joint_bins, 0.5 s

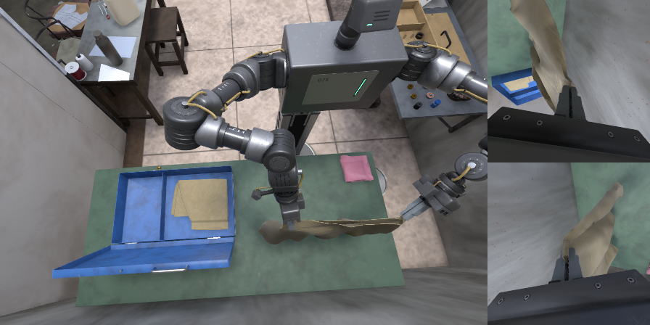R joints 123 38 -106 120 -67 -8 80, 571 -205 555, 56 15 -82, -82 0 -57, 3. L joints 100 47 -79 118 -59 -4 64, 565 143 567, 46 -57 -68, 83 0 56, 2. Torso joints 943. Base. Camera 636 -332 1333, -34 -1 -94, 6 100 -3

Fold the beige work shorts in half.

128 128 128 128 128 128 128 0 128 128 128 128 128 128 128 0 128 128 128 128
